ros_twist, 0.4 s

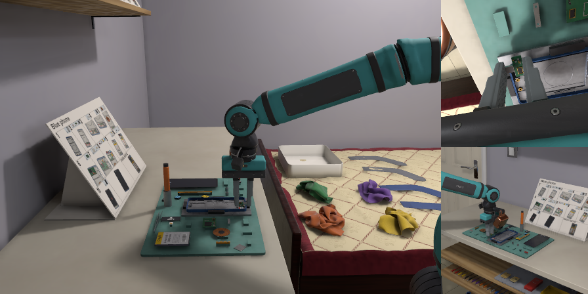R 559 -106 848, 0 0 -100, 100 9 0, 22. Base. Camera 538 821 1274, 8 -95 -29, -100 -8 -1

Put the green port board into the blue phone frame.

twist: {linear: {x: 0.012, y: -0.067, z: -0.008}, angular: {x: 0.01, y: 0.00, z: 0.02}}
gripper: {position: 0.020}
cmd_vel: {linear: {x: 0.000, y: 0.000}, angular: {z: 0.000}}
